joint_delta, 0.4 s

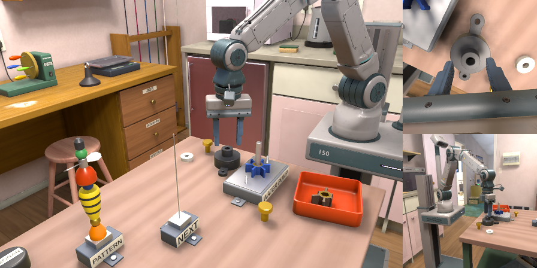R joints 31 26 3 97 -1 56 -63, 514 -250 1030, 1 0 -100, 57 -82 1, 47. Torso joints 538. Base. Camera 1187 113 1395, -76 -50 -41, -54 84 -3

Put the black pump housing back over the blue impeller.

R495514497512494474506500 B500500500
